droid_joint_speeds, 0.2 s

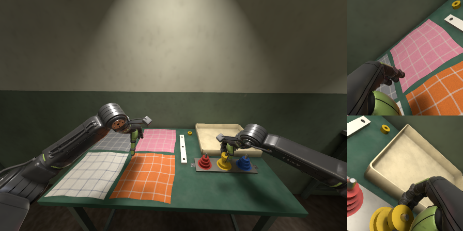R joints 80 53 -76 103 -123 73 -129, 557 -242 876, 0 0 -100, 100 0 0, 36, tips 16 19 125, 24 70 125, 7 70 125, -10 43 56, -22 42 51. L joints 73 41 -51 107 53 -98 49, 535 189 952, 0 0 -100, -100 0 0, 96, tips 15 12 123, 21 -106 124, 4 -106 125, -13 -107 122, -28 -104 102. Torso joints 307. Base. Camera 115 3 1307, 90 4 -44, 4 -100 0

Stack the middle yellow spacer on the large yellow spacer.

[-0.05, 0.01, -0.02, 0.00, -0.04, -0.05, 0.02, 0.77, 0.000, 0.000, 0.000, 0.000, 0.000, 0.000, 0.000, 0.000, 0.000, 0.000, 0.000, 0.000, 0.000, 0.000, 0.000, 0.00, 0.00, 0.00, 0.00, 0.00, 0.00, 0.00, 0.00, 0.000, 0.000, 0.000, 0.000, 0.000, 0.000, 0.000, 0.000, 0.000, 0.000, 0.000, 0.000, 0.000, 0.000, 0.000, 0.000, 0.000, 0.000, 0.00]
